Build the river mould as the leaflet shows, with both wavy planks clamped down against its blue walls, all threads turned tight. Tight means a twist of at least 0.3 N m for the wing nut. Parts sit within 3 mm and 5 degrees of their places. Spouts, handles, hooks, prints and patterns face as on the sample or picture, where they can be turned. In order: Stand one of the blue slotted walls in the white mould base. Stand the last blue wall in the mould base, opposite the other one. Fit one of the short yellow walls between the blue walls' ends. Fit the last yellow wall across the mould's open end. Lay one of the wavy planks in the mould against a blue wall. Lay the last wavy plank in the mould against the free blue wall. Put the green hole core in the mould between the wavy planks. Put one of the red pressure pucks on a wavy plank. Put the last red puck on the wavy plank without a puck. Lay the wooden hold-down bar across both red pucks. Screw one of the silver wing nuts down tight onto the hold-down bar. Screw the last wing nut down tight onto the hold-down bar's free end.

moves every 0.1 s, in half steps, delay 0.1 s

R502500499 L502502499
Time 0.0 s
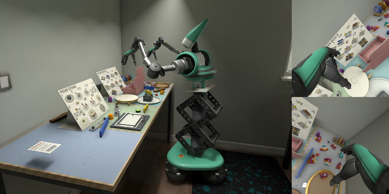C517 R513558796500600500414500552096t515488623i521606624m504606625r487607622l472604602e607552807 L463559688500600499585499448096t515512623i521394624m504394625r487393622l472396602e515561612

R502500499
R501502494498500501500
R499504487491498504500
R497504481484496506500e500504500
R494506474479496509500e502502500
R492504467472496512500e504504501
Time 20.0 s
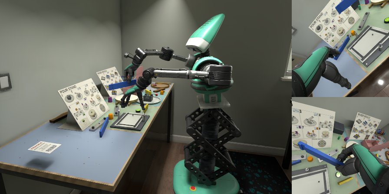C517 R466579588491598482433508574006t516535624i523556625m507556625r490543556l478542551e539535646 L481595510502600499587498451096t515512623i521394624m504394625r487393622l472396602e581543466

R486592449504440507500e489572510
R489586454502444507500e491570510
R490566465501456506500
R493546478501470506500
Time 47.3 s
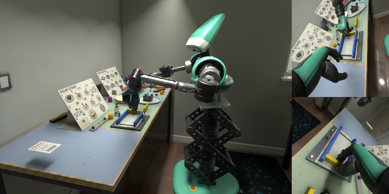C517 R479627577496600500473499404011t515531624i524557626m507557626r490543556l478542551e541571664 L480596508502600500535500406047t515484625i523422625m506422626r490460566l479461560e567560469

R503480497t500494500i500508500m500508500r500498503l501498502 L507506514500510500500
R504458501500502500500t500496500r500499503l500499503e496476507 L510510533500522500500
R510432519500508500500t500499500r500498507l501498505 L514514561500538500500
R516416545500516500500m499502500r500500504l500499503 L518514585502552500500
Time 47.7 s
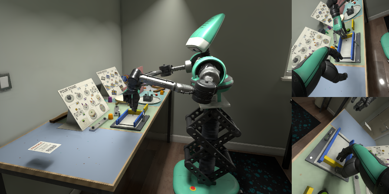C517 R480621578497600500472499404022t515527624i524564626m507564626r490542559l478541553e540569665 L481597512502600500525500403048t515484625i523422625m506422626r490460566l479461560e565562470

R526428578500526500500r500499503 L520516602502560500500
R536450604500534498500r500500502l501499503 L521516608500564500500e419548560
R541472619500538498500l501499503e559476611 L520516610500566500500e417540570
R542484624500540498500r500500502 L521514608502568500500e417534578
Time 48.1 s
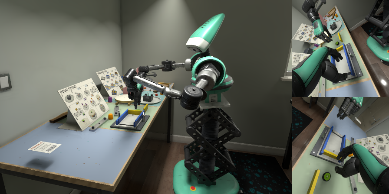C517 R485607595496600500453498412022t515528624i524565626m506566626r490541563l479539557e546561682 L485600534502600500481500402048t515484625i523422625m506422626r490460566l479461560e553572478

R542490624500540498500r500500502l500500502 L521514606502566499500
R544494622501540496500 L521516606502566500500e423514588
R542494622501540496500r500499501 L520516610502566500500e427492587
R542494624500540498500 L520516610502566500500e429472588
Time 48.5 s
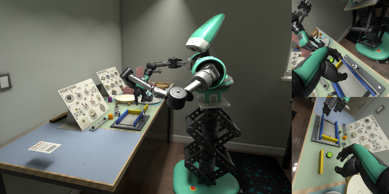C517 R494605621497600500430499428022t515528624i524565626m506566626r490541565l479539560e562558703 L489602557502600500438501422048t515484625i523422625m506422626r490460566l479461560e539577493

R541492625500540498500 L521514608502566500500e433462595
R542494624500540498500 L523514607502566500500e437458604
R542492624500540498500 L523514609502566500500e445454614
R542494624500538498500 L521518608502566500500e452452626
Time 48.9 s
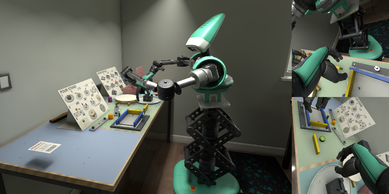C517 R502603647498600500413499451022t515528624i524565626m506566626r490540566l479539560e584556715 L493605580502600500408502460048t515484625i523422625m506422626r490460566l479461560e526571510

R542490624500538498500 L521520606502566500500e465450635
R542492622500540498500 L522526602502564500500e479454643
R542492622500540498500 L519540591501558502500e496472641
R542492622500540498500 L515554574501548502500e510498626
